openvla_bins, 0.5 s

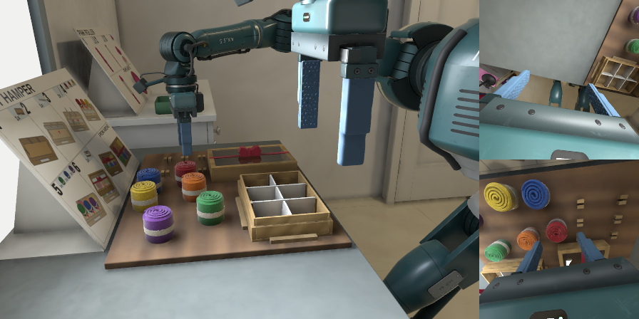R -121 -33 830, 2 94 33, -25 -32 92, 68. L 86 -28 369, 3 94 34, -13 -34 93, 110. Base. Camera 357, -3 -94 -34

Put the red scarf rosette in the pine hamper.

127 152 131 128 128 128 159 128 128 128 128 128 128 255 128 128 128
